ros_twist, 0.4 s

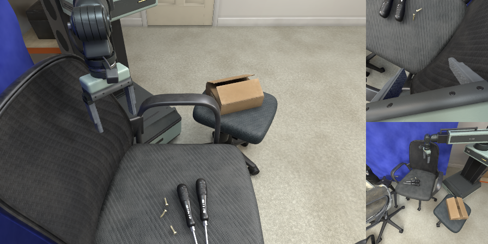R 575 -319 784, 7 -5 -100, -3 -100 5, 96. Camera 1037 -524 1251, -49 50 -72, 71 70 0

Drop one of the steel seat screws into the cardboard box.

twist: {linear: {x: 0.128, y: -0.036, z: 0.032}, angular: {x: -0.26, y: -0.54, z: -0.18}}
gripper: {position: 0.026}
